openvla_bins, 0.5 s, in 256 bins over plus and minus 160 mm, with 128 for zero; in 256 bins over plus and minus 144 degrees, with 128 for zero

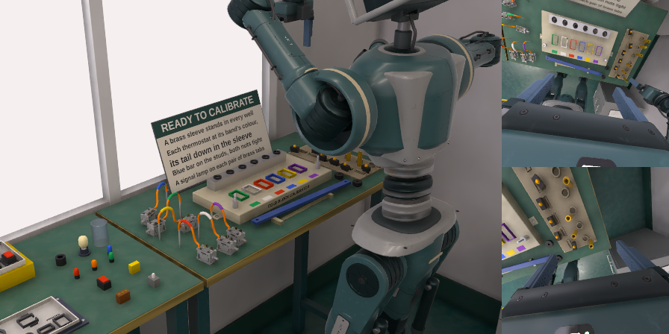R 383 -162 1986, -3 92 38, 81 -21 55, 110. L 114 -330 1709, 0 91 42, 70 -30 65, 110. Base. Camera 849, 0 -91 -42

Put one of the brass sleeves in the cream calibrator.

109 156 128 129 123 125 255 128 128 128 128 128 128 255 128 128 128
